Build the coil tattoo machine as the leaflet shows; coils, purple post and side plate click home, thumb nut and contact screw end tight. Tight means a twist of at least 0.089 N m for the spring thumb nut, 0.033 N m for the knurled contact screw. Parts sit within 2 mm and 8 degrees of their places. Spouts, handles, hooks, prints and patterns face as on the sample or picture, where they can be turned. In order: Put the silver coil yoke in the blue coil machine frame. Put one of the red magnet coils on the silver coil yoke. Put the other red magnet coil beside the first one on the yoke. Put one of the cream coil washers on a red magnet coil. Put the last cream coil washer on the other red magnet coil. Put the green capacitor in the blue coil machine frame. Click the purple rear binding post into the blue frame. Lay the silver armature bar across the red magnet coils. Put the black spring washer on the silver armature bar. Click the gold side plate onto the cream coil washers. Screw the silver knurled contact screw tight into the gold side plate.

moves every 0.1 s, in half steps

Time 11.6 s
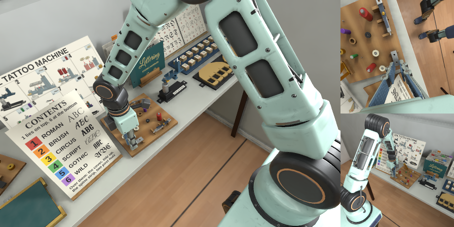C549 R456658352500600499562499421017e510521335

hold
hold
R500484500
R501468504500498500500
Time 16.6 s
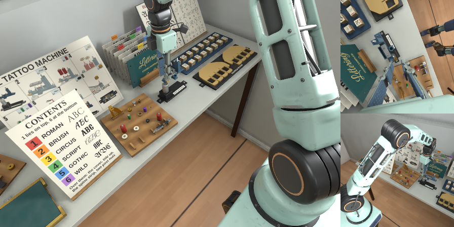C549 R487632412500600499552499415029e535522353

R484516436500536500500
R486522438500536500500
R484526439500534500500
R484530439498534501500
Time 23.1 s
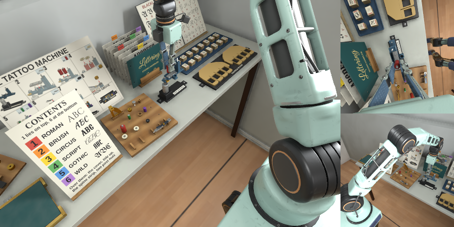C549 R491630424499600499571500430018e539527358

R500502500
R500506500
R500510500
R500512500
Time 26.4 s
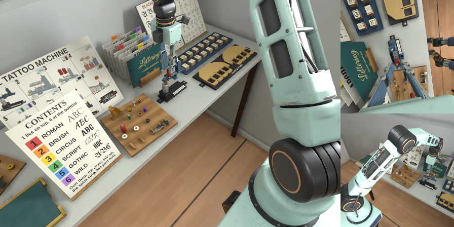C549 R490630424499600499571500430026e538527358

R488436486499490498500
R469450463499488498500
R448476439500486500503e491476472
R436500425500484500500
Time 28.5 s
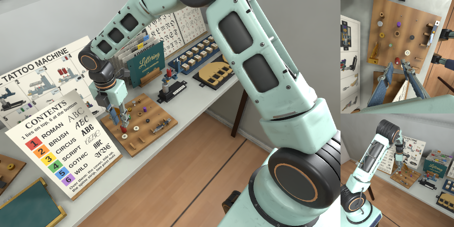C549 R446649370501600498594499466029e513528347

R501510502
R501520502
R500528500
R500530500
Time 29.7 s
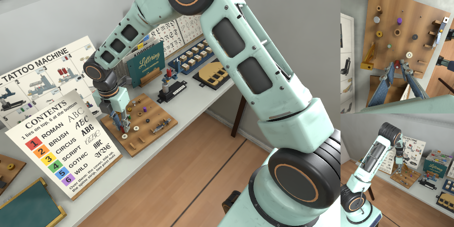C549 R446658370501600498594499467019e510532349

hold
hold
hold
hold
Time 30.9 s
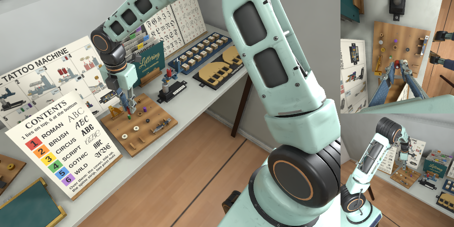C549 R455640382500600499590500457018e520524347

R555450567500512500500
R557450568500512500500
R558454567499514498500
R559456569499514498500
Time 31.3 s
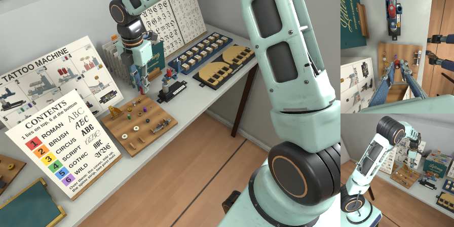C549 R468629397500600498586499448018e529520349

R560458570500512500500
R560462570502512499500
R561464572502514499500
R563470574500514500500
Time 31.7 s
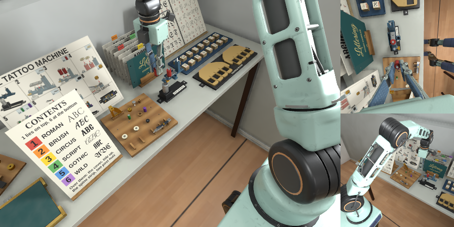C549 R479622410499600499581500441018e536520351

R563478574500514500500
R560494573500512500500
R555512567502512499500
R540534546502510499500
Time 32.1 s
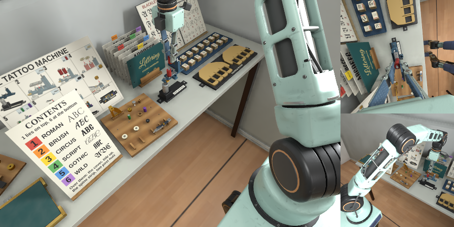C549 R494621427499600498574499433018e540525357

R518548524502508499500
R505546508502506499500
R500534500500504500500
R499516498
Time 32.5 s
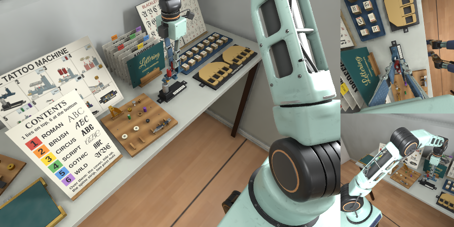C549 R495630429499600498571499430018e540529360

hold
hold
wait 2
R500502500
R500504500
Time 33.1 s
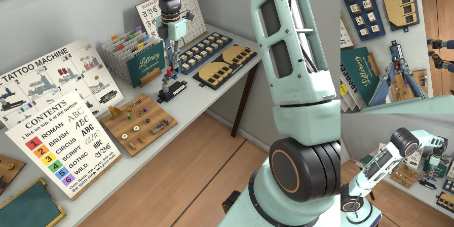C549 R495630429499600498571499430018e540529361

R502506499
R502508499
R500510500
R498512501
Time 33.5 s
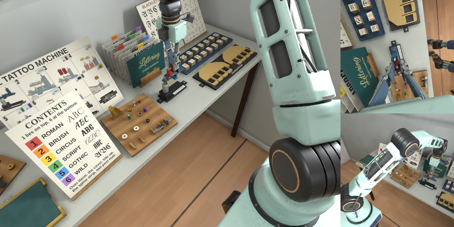C549 R495632429499600498571499430018e540530361

R500514500
R500516500
R500514500
R500514500
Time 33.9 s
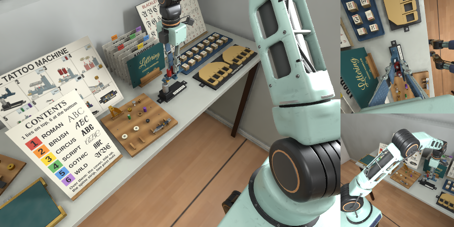C549 R495635429499600498571499430018e540531362

R500516500
R500522500
hold
hold
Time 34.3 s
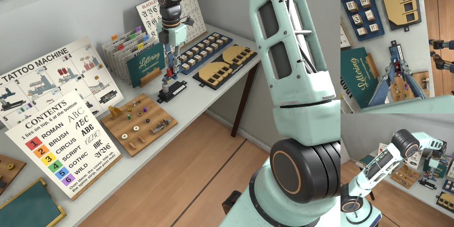C549 R495635429499600499571500430018e540531362

R500514500
R500506500
R500500500
R500496500
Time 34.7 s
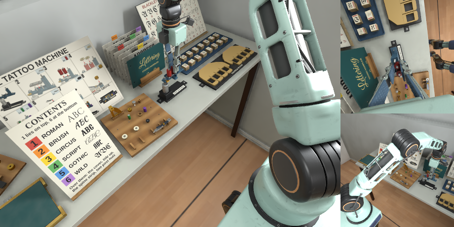C549 R495635429499600498572499430018e540531362

hold
hold
R500496500500500500510
R500496500500500500508
hold
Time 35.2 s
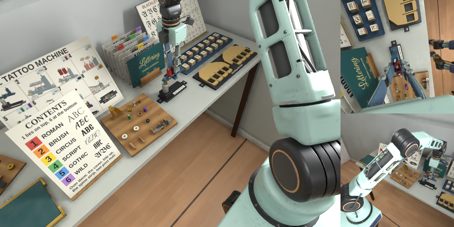C549 R495635429499600499572500430028e540530362

hold
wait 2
R500500500
R500498500
R500484500
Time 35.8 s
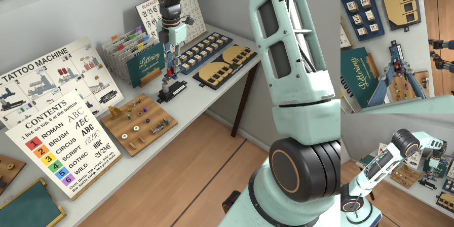C549 R495634429499600498572499430026e540530362

R499466498
R496446493
R489436483
R473454458
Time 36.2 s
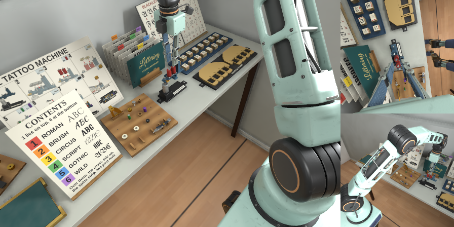C549 R493623426499600499571500430026e540526358

R458482432499502498503
R447510420
R445526416500500500500e485478474
R446538418
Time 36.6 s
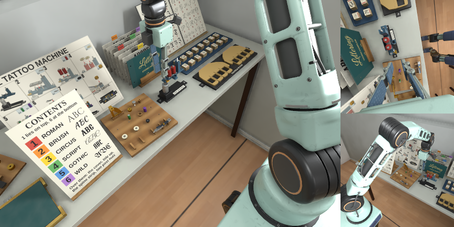C549 R482625409500600499571499430029e537520351

R450542423
R449546421
R450550423
R452552426
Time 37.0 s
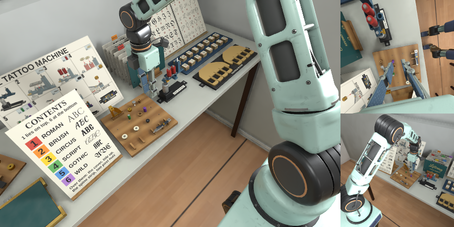C549 R471636392500600499571499430029e531518347

R452556426
R454556430
R458556432
R464554442
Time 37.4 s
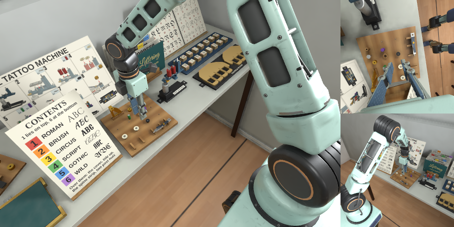C549 R462648376500600498571499430029e522521345

R472546456
R481536472
R490526485
R496514493
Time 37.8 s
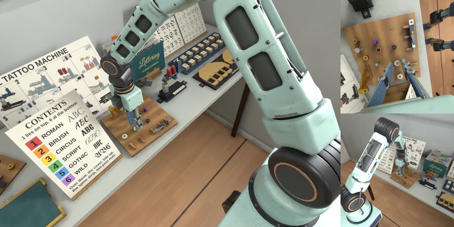C549 R458656371500600499571499429029e516524345

hold
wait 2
R501506502
R501512502
R500514500
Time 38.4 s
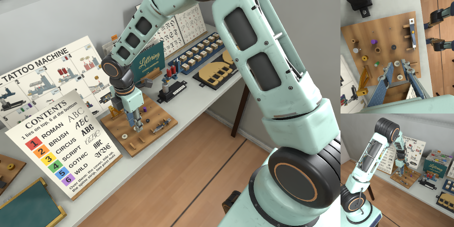C549 R458657371500600498571499430029e516525346

R500512500
hold
hold
R500500500500500500471
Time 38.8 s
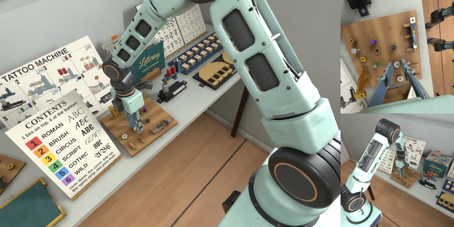C549 R458659371500600498571499430029e515526346

hold
hold
hold
hold
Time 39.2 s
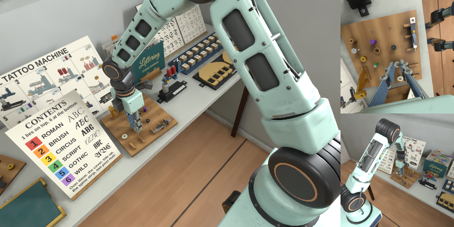C549 R458659371500600498571499430019e515526346

hold
hold
hold
R500484500
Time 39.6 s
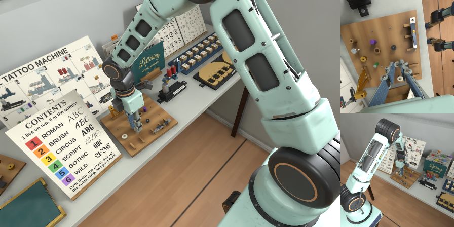C549 R458659371500600498571499430019e515526346

R502468503
R511456517
R521450536
R533450555
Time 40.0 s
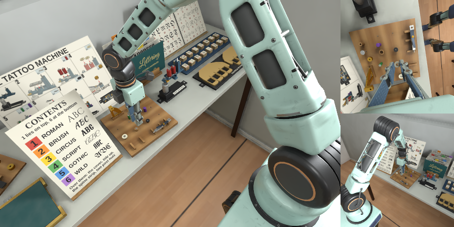C549 R460650375500600499571499430019e520522345

R542450568
R545454573
R545456573
R546460575
